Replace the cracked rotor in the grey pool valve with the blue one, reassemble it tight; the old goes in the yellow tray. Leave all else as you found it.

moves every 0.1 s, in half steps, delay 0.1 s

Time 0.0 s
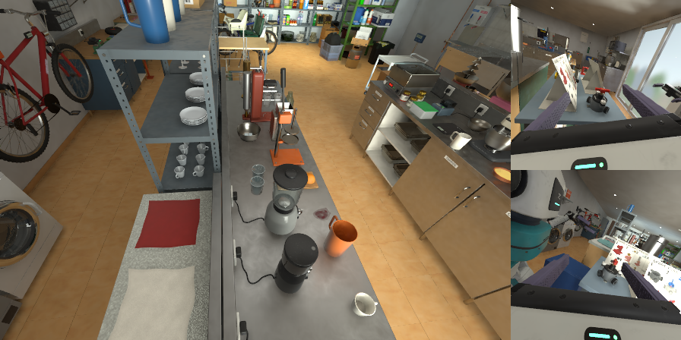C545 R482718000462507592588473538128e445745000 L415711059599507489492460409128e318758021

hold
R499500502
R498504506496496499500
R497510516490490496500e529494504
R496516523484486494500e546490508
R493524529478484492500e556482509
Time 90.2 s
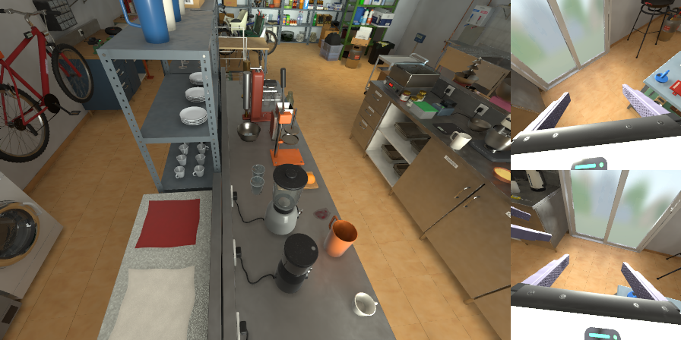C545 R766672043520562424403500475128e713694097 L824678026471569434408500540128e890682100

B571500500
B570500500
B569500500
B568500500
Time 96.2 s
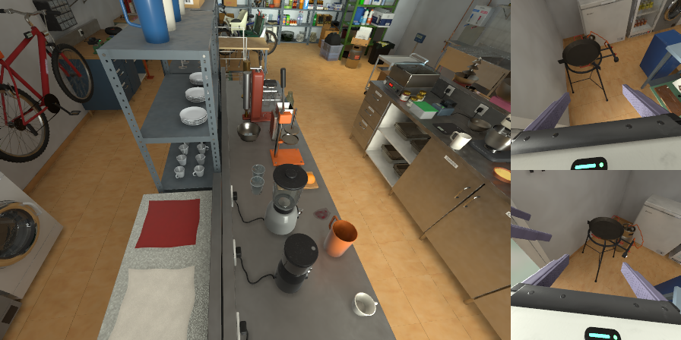C545 R587672000436562454441500581128e619694000 L592678000428570503504500600128e686682000

B556497454
B553497457
R502500501 B550498459
B547499462
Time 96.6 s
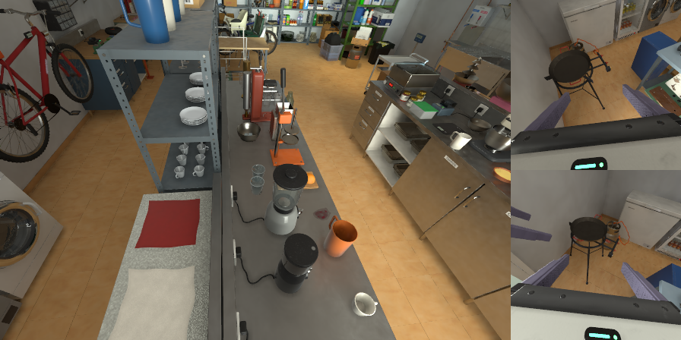C545 R564672000430562464454500589128e605694000 L560678000429570513518500598128e648682000

B543499465
B539499468
B536499470
L501498498 B532499473
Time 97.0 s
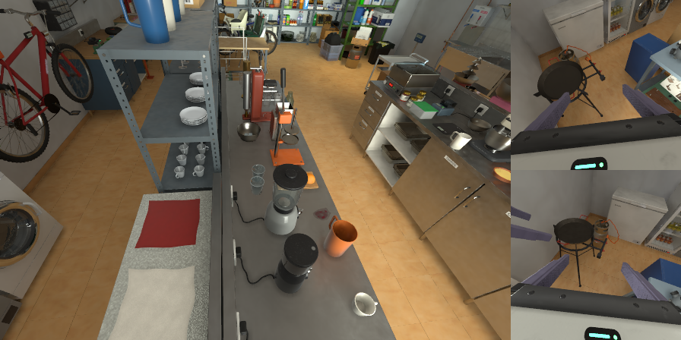C545 R548672000427562472464500593128e596694000 L537678000431570521529500596128e619682000

B528499477
B524500481
R501498498 B520500484
L503500497 B516500487
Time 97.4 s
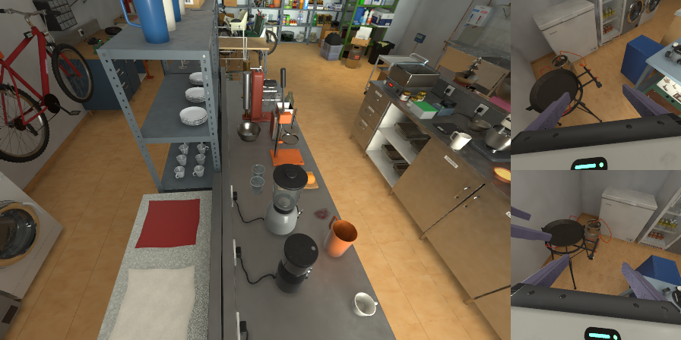C545 R537672000425562477471500596128e590694000 L522678000433569526536500593128e600682000

L501500498 B511500491
R500500500 B507500495
hold
hold
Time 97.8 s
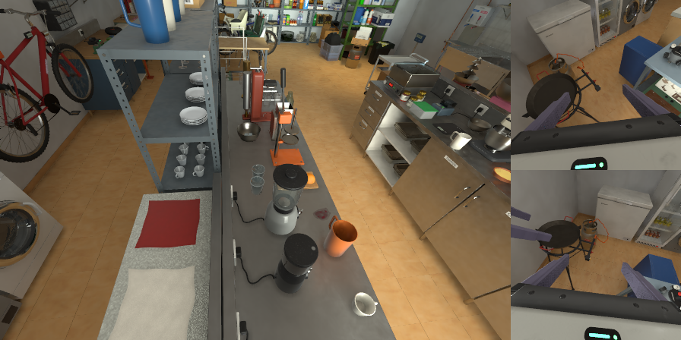C545 R533672000424562479474500596128e587694000 L516678000434569528539500592128e592682000

hold
hold
hold
hold
B503500496
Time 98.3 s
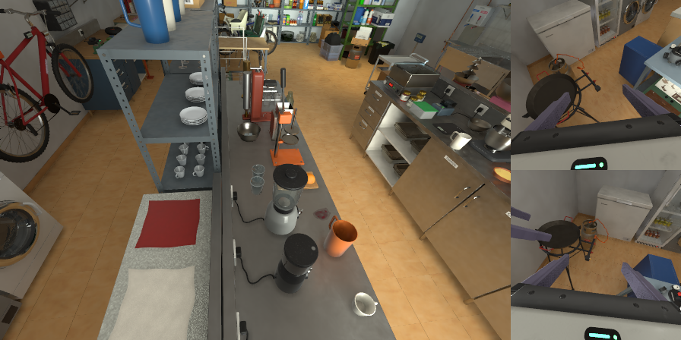C545 R533672000424562479474500596128e587694000 L516678000434569528539500592128e592682000

B507500489
B512500481
B518500474
R499500502 L499500502 B523499466
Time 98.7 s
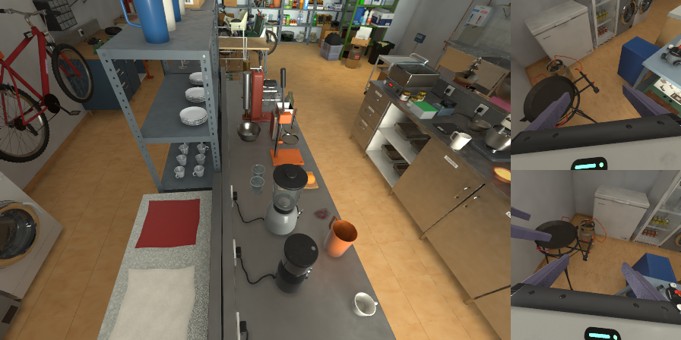C545 R532672000423562482477500597128e587694000 L513678000434569530542500591128e587682000

B527499459
R499502504 L499502504 B532499453
B536498447
B539498441
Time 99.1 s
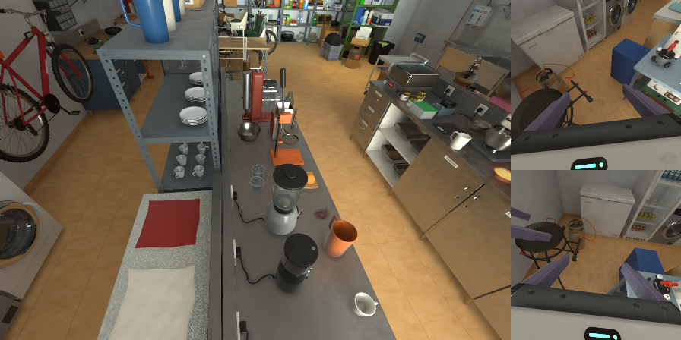C545 R527672000422562491489500599128e588694000 L501678000439569538553500585128e565682000

B542497436
R502500501 B546497432
L500500503 B548497428
B550497425
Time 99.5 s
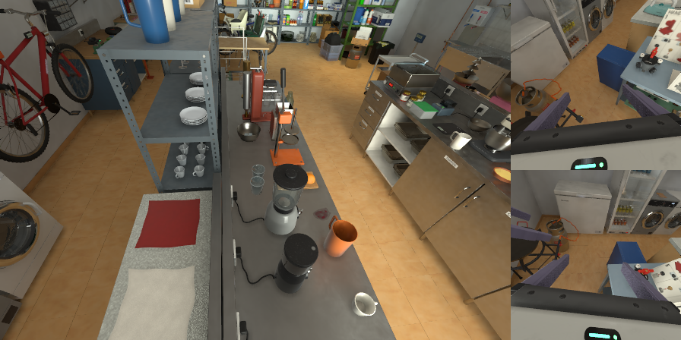C545 R523672000422562507509500600128e592694000 L487678000447569549568500573128e535682000

B552496422
B553496420
B553496419
B553496420
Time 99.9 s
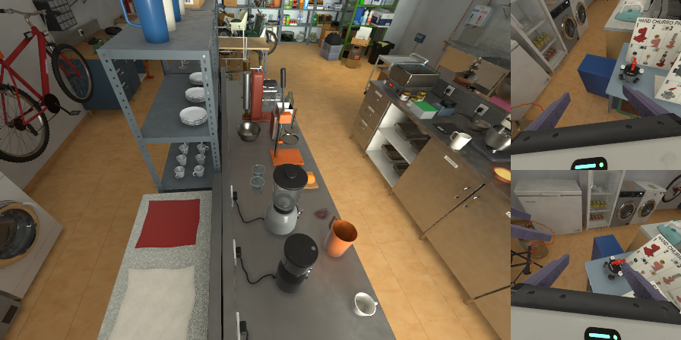C545 R525672000426562526532500595128e600694000 L479678000461569560584500555128e505682000

B553496420
B553496421
B552496423
B549496426
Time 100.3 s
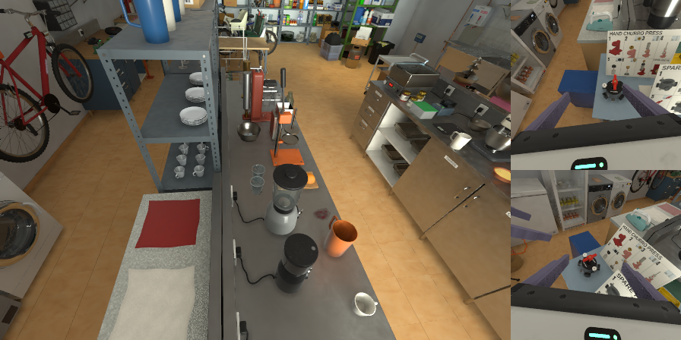C545 R536672016434562543555500584128e612694011 L482678000477569568595500532128e483682000

B547497429
L501498498 B544498433
B541498438
B538498444
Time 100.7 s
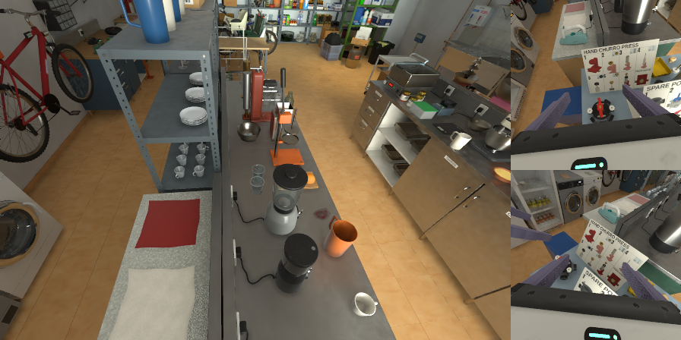C545 R553672042445562557572500569128e626694020 L494678029493570571599500510128e473682000

B534498450
B529498455
L500498497 B525499462
R498498499 L500498497 B521500469
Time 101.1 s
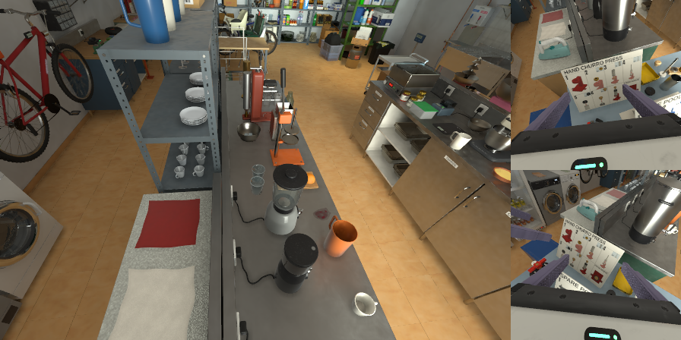C545 R568672058455562565582500557128e637694025 L507679055504570572600500494128e471682000

B516500477
B510500484
R500500497 L497498497 B505500492
hold
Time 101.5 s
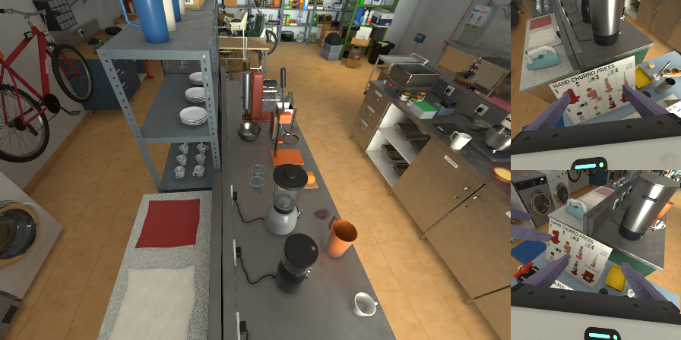C545 R576672065460562568586500550128e641694027 L515678066510570571599500486128e472682000

L498500499
hold
hold
L493516486500498500460
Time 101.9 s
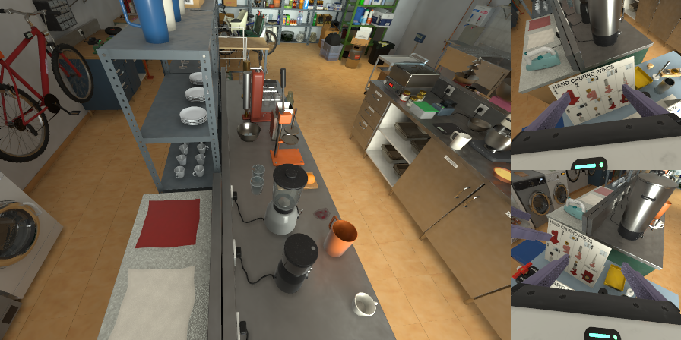C545 R576672065461562568587500550128e642694027 L515678066510569571599500486128e472682000

L482534471500494500460
L473550455497492500460
L466562444497490500460
L465568440497488500464
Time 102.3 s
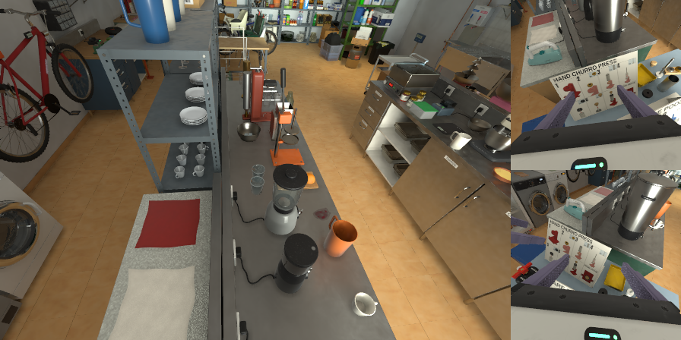C545 R576672065461562568587500550128e642694027 L512685060507570571599500490092e467688000

L465570437497488500500
L465570437497488500500
L465570437497488500500
L465572437497490500500e473552434
